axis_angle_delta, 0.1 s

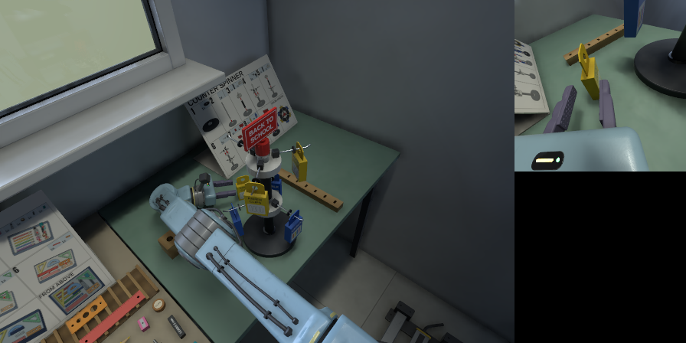R 656 -237 57, -51 -84 -17, -86 52 0, 36. Base. Camera 128 137 738, 53 -50 -69, -73 -68 -8

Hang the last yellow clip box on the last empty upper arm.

position: -0.9 -1.9 -0.6; rotation: -0.23 -0.83 0.51 0.3
base: 0.0 0.0 0.0
